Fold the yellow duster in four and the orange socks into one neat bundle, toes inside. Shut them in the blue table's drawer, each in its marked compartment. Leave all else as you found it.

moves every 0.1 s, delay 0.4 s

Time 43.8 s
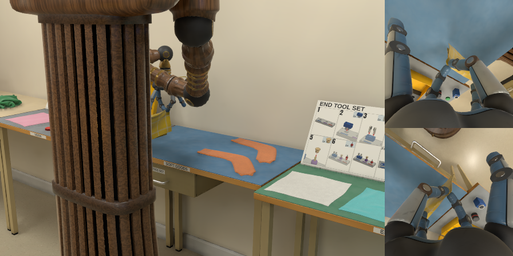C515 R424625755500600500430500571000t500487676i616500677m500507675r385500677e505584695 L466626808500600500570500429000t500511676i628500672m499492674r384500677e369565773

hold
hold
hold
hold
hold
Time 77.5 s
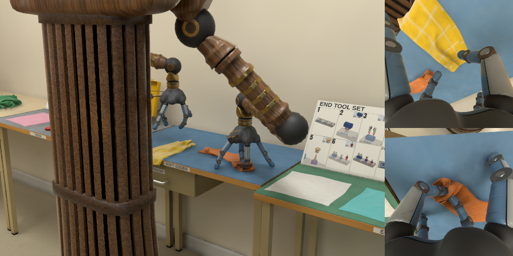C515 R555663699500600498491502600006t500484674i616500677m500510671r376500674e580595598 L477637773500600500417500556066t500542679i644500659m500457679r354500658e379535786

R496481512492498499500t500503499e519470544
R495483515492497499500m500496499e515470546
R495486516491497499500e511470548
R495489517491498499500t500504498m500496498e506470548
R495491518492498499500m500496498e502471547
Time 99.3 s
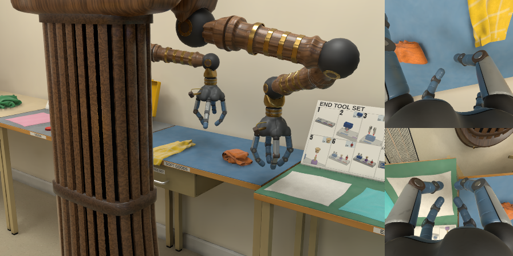C515 R574641645500600500495500600044t500468679i532500679m500532679r468500679e597534550 L521630758500600500402500518041t500531679i646500658m500470679r355500658e422545786

Lt500524493m500474493
Lt500511496
hold
hold
Lt500499500
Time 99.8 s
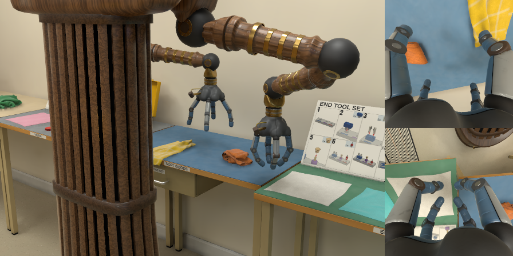C515 R574641645500600500495500600044t500468679i532500679m500532679r468500679e597534550 L521630758500600500402500518187t500604681i612500678m500397681r388500678e422545786

B495503503
B487507507
B478513512
B469518518
B461522522
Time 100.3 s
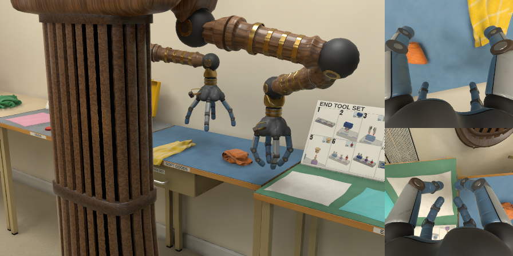C515 R574641645500600500495500600044t500468679i532500679m500532679r468500679e597534550 L521630758500600500402500518196t500611678i611500679m500391679r390500679e422545786

B455525525
B450528528
B446530531
B443531532
B443531533
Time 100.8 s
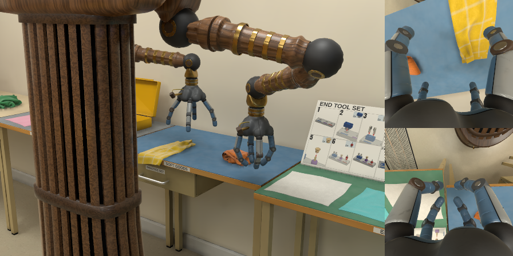C515 R555640646500600500489500599044t500468679i532500679m500532679r468500679e587534552 L495630756500600500401500512196t500610678i610500679m500391679r390500679e398545778

B444531532
L499500500 B446530531
B450528529
B455525526
B462521521
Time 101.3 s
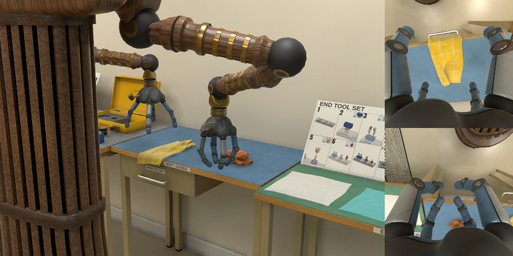C515 R521640644500600500477500597044t500468679i532500679m500532679r468500679e563534555 L448630746500600500400500500196t500610678i610500679m500391679r390500679e350545757

B470517517
B478513513
B487508508
hold
hold
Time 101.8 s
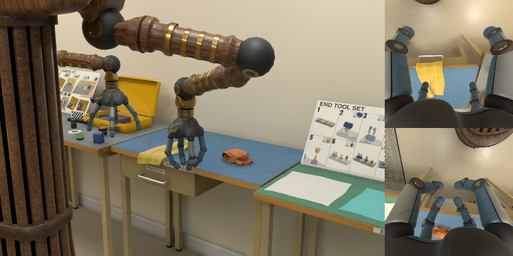C515 R492640640500600500468500595044t500468679i532500679m500532679r468500679e543534556 L410630734501600500400501490196t500610678i611500679m500391679r390500679e309545734

hold
hold
hold
hold
hold
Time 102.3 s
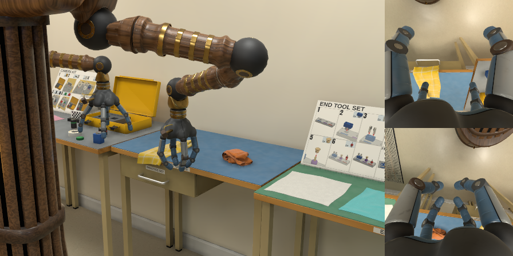C515 R488641640500600500466500594044t500468679i532500679m500532679r468500679e538534556 L403631732500600500401500488196t500610678i610500679m500391679r390500679e300545728

hold
hold
hold
R493501506502501498500 L498500500501500498500t500495500i495500500m500504500r505500500
R487504514505501497500 L498501501502501496500t500489500i490500500m500510500r510500500
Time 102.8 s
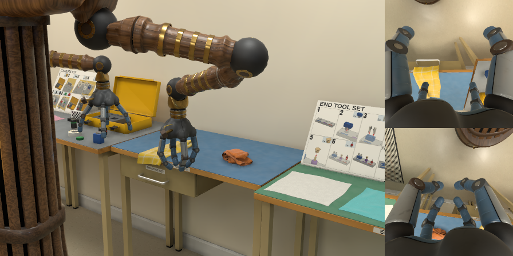C515 R487640639500600500466500594044t500468679i532500679m500532679r468500679e538534556 L403630731500600500401500488196t500610678i610500679m500391679r390500679e299545728

R481508523508502495500 L498502503504501493500t500488500i489500500m500512500r511500500
R477511530511503493500 L498502504505501491500t500490500i489500499m500511499r511500499
R473513534512503492500 L497503505505501490500t500494501i489500500m500511500r511500500
R471514536513503492500 L497504505506502489500t500495500i489500500m500512500r511500500
R470514538514503492500 L498504504506502489500t500495500i488500500m500513500r512500500
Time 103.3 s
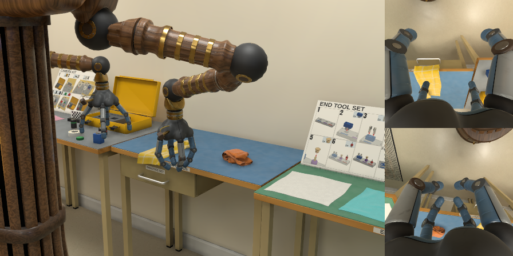C515 R485642644503600505467497594044t500468679i532500679m500532679r468500679e538537558 L403631732504600502401505489184t500602679i602500679m500399679r398500679e298546727

R470514537514503492500 L498504504506501489500t500493500i488500500m500512500r511500500
R471514537514503491500 L498504505506501489500t500492500i488500500m500512500r511500500
R471514537514503491500 L498504504506502489500t500491500i488500500m500512500r512500500
R471514538514504492500 L498504504506502489500t500491500i488500500m500512500r512500500
R471515537514504492500 L498504505506502489500t500491500i488500500m500512500r512500500
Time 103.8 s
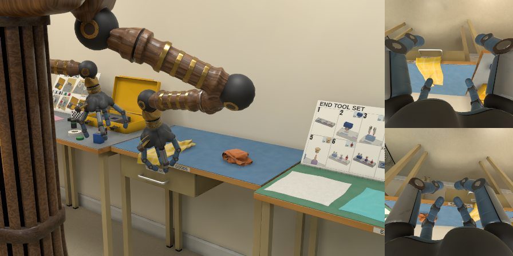C515 R470650664518595527471479593044t500468679i532500679m500532679r468500679e532561573 L403633735523596512403524493154t500591679i585500679m500417679r415500679e285551722

R471515537514503491500 L498504505506501489500t500491500i488500500m500512500r512500500e479514483
R471515537514503491500 L498504504505501489500t500491500i489500500m500505500r511500500e480515482
R471515537514503492500 L499504504506502489500t500490500i495500500m500505500r505500500
R472514535513503492500 L499504504506502490500t500488500i496500500r504500500
R477511529511502493500 L499503503505501491500t500493500i499500500m500501500r501500500
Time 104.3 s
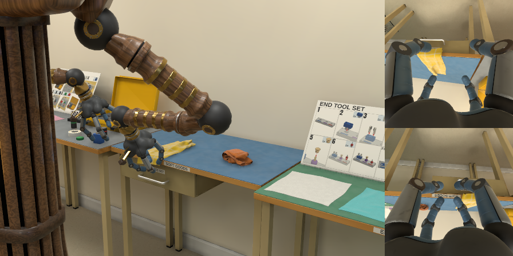C515 R456658686534582547472461588044t500468679i532500679m500532679r468500679e517585591 L403635739543588522410544500122t500577679i567500679m500435679r433500679e272560713

R483509523509501495500e475513519 L499502502504501493500t500498499i493500499m500507499r508500499
R488507516507501497500 L499501501502500495500t500498500i499500500m500501500r501500500
R492504511505501498500 L500501500501500497500t500497500i497500500m500503500r503500500
R496502505503500499500 Lt500492499i492500498m500508498r508500498
L500499500501500499500t500497500i502500500m500498500r498500500
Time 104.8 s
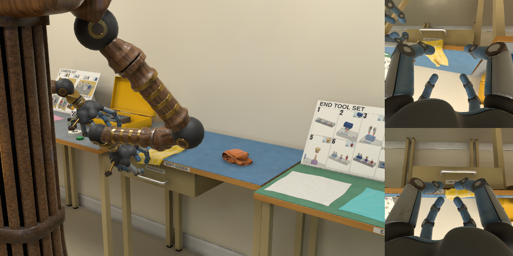C515 R442665706547564561470447579044t500468679i532500679m500532679r468500679e497602607 L403637742559576528420559508101t500562679i558500679m500441679r441500679e262569703

hold
hold
hold
hold
R501500500 L501500498
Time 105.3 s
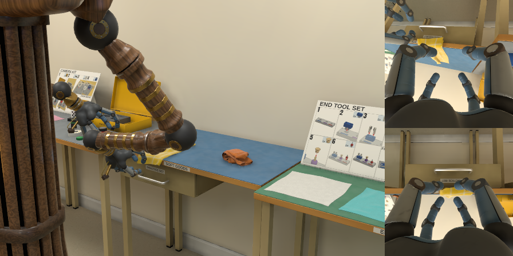C515 R439666710550559564470443576044t500468679i532500679m500532679r468500679e490605611 L403638742562573530422562509091t500557678i554500678m500446678r446500678e259571699

L502500498
hold
hold
hold
R505510504501500499500
R511523511503500498500
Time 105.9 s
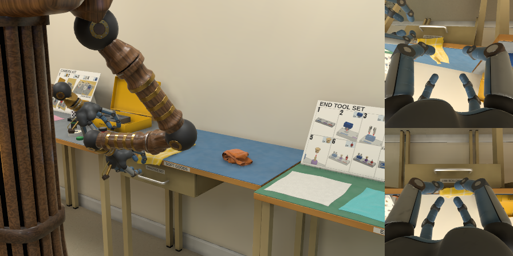C515 R439667711550559564470443576044t500468679i532500679m500532679r468500679e490604611 L404638742562573530422562509096t500558679i557500679m500442679r442500679e259572699

R515533516504500497500
R516538518504500497500
R516537518504499497500
R515533517503499498500
R513525515502499499500e492501510
R512517514
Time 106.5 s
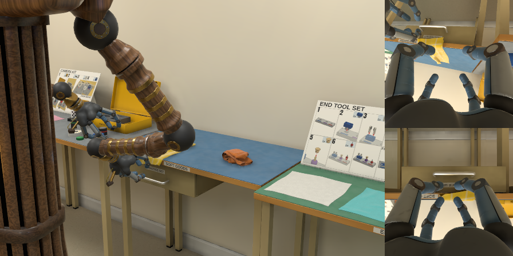C515 R443676715552555566468441574044t500468679i532500679m500532679r468500679e488606612 L404638742562573530422562509096t500558679i558500679m500442679r442500679e259572699

R512513514
R510512512
R508511509
R504511504499500501500
R495506492496500504500
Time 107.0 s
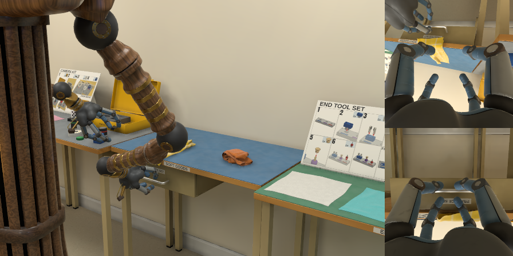C515 R451692725554549569465439571044t500468679i532500679m500532679r468500679e482608616 L404638742562573530422562509096t500558679i558500679m500442679r442500679e259572699

R486501480493500506500m502499500
R479499472491499507500m503496499r504496499
R475498468490500508500m504495498r505495498e508499490
R474498466490500508500m504495498r505495498e506499491
R472498463490500507500m504495498r505495498e504501489
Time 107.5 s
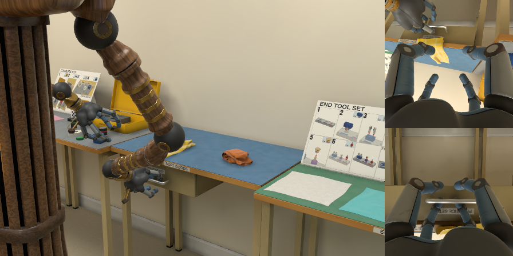C515 R454697729553552567467440573047t500468679i532500679m498535680r465503680e481608617 L404638742562573530422562509096t500558679i558500679m500442679r442500679e259572699

R471498462490500507500m503495498r505495498
R471498461490500507500m503495498
R471497461490501508500r505497498
R470497461490501508500
R471497462490500507500
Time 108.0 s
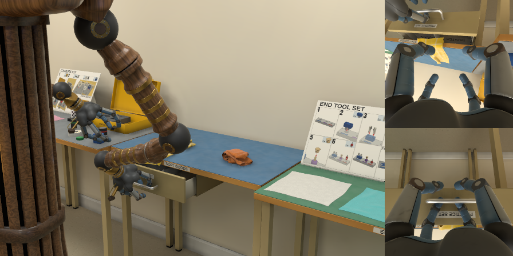C515 R441697712544570557474449582046t500468679i532500679m499533679r466501679e485608611 L404638742562573530422562509096t500558679i558500679m500442679r442500679e259572699

R471497462490500507500
R471497463490500507500
R472497463491500507500m500497499
R474497466491501506500r503499499
R477498470492501505500m500498499
